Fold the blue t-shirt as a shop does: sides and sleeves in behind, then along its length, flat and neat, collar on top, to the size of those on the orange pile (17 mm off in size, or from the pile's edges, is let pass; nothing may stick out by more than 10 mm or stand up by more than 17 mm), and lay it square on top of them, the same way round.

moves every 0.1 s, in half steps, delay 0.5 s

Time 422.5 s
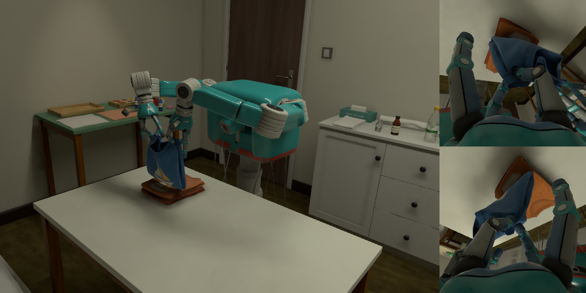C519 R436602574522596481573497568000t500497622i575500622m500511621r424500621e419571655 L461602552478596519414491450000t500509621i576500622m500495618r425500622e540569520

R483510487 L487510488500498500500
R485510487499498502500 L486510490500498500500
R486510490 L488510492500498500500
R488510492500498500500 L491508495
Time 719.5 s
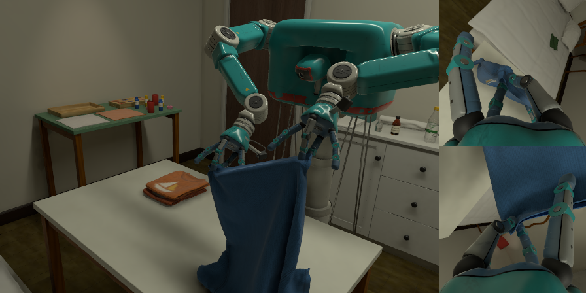C519 R501590468449566444456425451000t500500623i583500619m500512627r425500622e500514553 L543563426450566444455425451000t500495621i576500622m500488627r424500622e639509445

R506524531504500495500 L506524531504500495500
R503524534505500497500 L503524532503500497500
R500522535505500497500 L503526532505500497500
R503518534505500495500 L505526533505500495500
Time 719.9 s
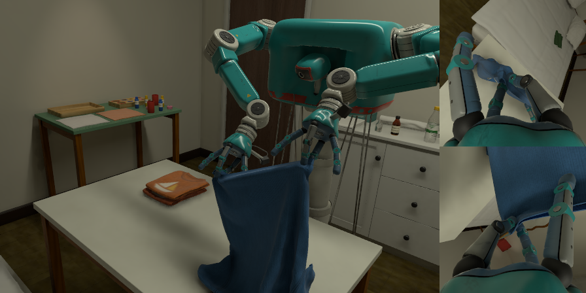C519 R503597474451568446454427449000t500500623i583500619m500512627r425500622e499517553 L546568431451569446454427449000t500495621i576500622m500488627r424500622e640510445

R503516534505500495500 L505528533504500495500
R500512535505502497500 L503528532503500497500
R498510537503500497500e487498509 L501530534505500497500
R497510539503500497500 L501530534505500497500
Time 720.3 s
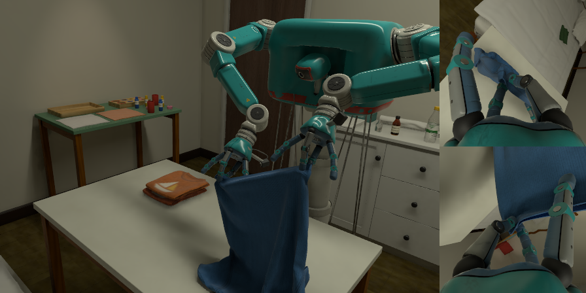C519 R504603480453572448452430447000t500500623i583500619m500512627r425500622e497519555 L547574437454572448452430447000t500495621i576500622m500488627r424500622e638513445

R493508542505500495500 L500532535503500497500
R492506543505500495500 L498534537504500495500e475518508
R490506543505500497500 L496534536504500495500
R490506543505502497500 L497534534505500497500
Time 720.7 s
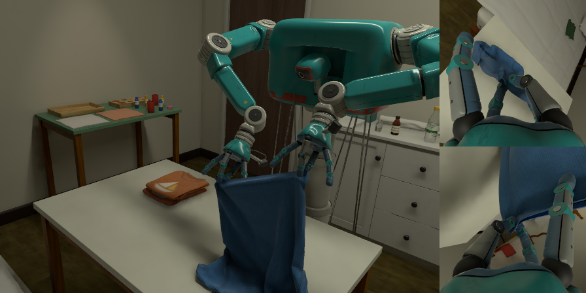C519 R505607488455575451450434444000t500500623i583500619m500512627r425500622e494520558 L547581445456575451449434445000t500495621i576500622m500488627r424500622e636517446

R493506542504500495500 L500536535505500497500
R494504542504500495500 L500534535503500497500
R497502541505500497500e486492515 L501534534503500497500
R500500535505500497500e492490508 L504532530505500497500
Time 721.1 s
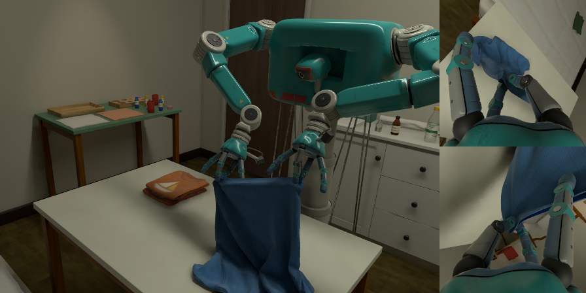C519 R503609497458578453448437442000t500500623i583500619m500512627r425500622e489519562 L547589452458578453447437443000t500495621i576500622m500488627r424500622e631522447

R504500530505500497500 L507532529505500495500
R504502530505500497500 L507528529504500495500
R504502530504502495500 L507526529503500497500
R505500528504502495500 L508524525505500497500
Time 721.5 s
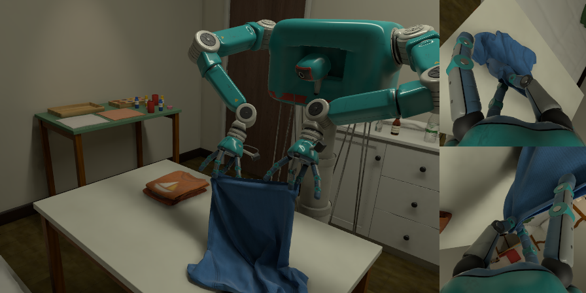C519 R501611506460580456446440440000t500500623i583500619m500512627r425500622e484519567 L546598460460580455446440441000t500495621i576500622m500488627r424500622e627528449

R506498522 L507522521
R505498518502500499500 L506518516502500499500
R504498514 L506512514
R504498509502500499500 L504506509501500498500
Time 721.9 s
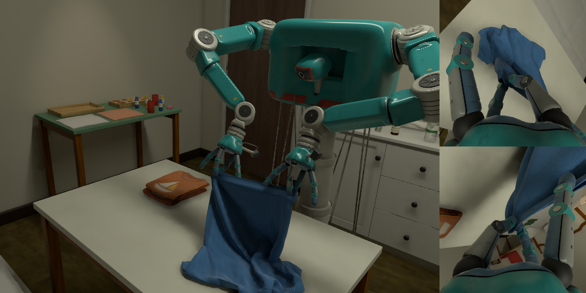C519 R501612511462582458445443438000t500500623i583500619m500512627r425500622e482517570 L547604465463583458444444439000t500495621i576500622m500488627r424500622e625534452

L503502505
hold
hold
hold
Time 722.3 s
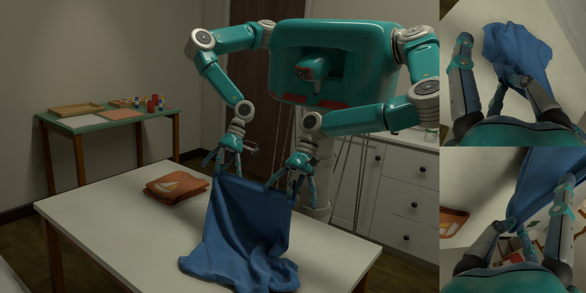C519 R502612516464584460443446438000t500500623i583500619m500512627r425500622e480517572 L548610470464584460443446438000t500495621i576500622m500488627r424500622e624538454

hold
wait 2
R501496502
L501496502
Re500498500 Le497496497
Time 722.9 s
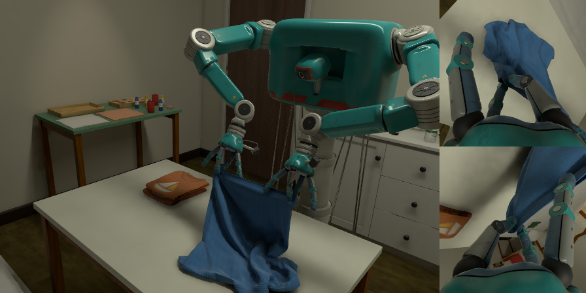C519 R503612517464585461443447437000t500500623i583500619m500512627r425500622e480517572 L549611471465585460443447437000t500495621i576500622m500488627r424500622e624539454

Re498500499 Le497498495
Re498502501 Le499504496
Re498502501 Le501506496
Re498502501 Le502508494
Re497504503 Le502508494
R502496501e497504503 Le502510494
Re497504503 L500494500e502510492
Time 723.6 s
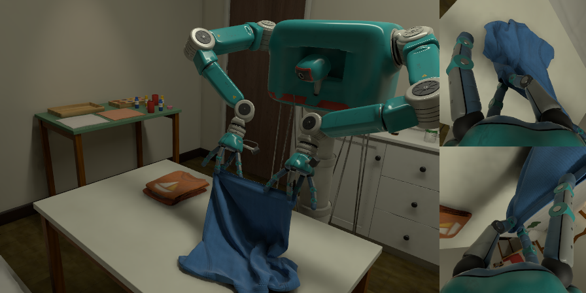C519 R503612517464585461443447437000t500500623i583500619m500512627r425500622e480517572 L549611471465585460443447437000t500495621i576500622m500488627r424500622e623538454

Re496506505 Le500512492
Re496506505 Le500512492
Re496506505 Le502514494
Re496506505 Le502514494
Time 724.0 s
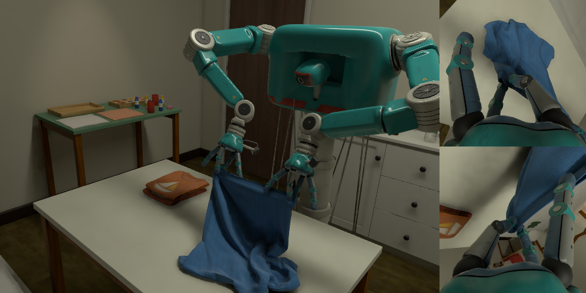C519 R503612518464585461443447437000t500500623i583500619m500512627r425500622e479518573 L549611471465585460443447437000t500495621i576500622m500488627r424500622e623540453

Re496506505 Le500514494
R502496501e498508508 Le500516494
Re498508508 Le502516494
Re498506508 Le502514494
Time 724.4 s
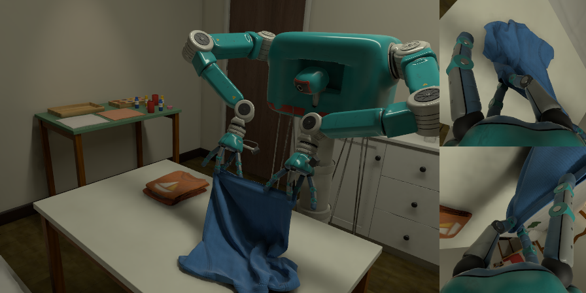C519 R503612518464585461443447437000t500500623i583500619m500512627r425500622e479519574 L549611471465585460443447438000t500495621i576500622m500488627r424500622e623543451

Re500506508 Le502514494
Re499508510 Le500516494
Re499508510 L500496500e502518494
Re499510510 Le501516496
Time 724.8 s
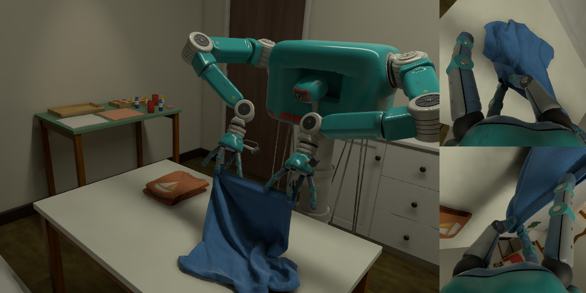C519 R503612517464585461443447437000t500500623i583500619m500512627r425500622e478520575 L549611471465585460443447437000t500495621i576500622m500488627r424500622e624546450

R500496500e499508510 Le501514496
Re502508509 Le501514496
R502498501498500499500e501510511 Le501516496
Re501510511 Le501516496
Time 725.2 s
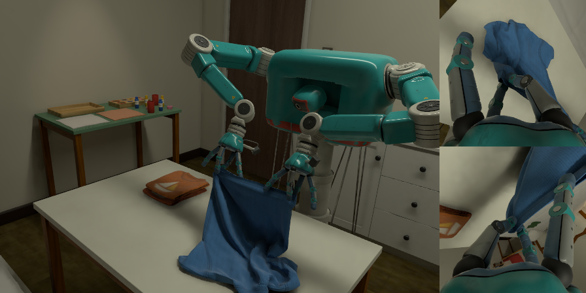C519 R503612518464585461443447437000t500500623i583500619m500512627r425500622e478522577 L549611471465585460443447438000t500495621i576500622m500488627r424500622e624549448

Re501510511 Le501514496
Re501512511 Le501514498
Re501512511 Le501514498
Re504510509 Le501516498
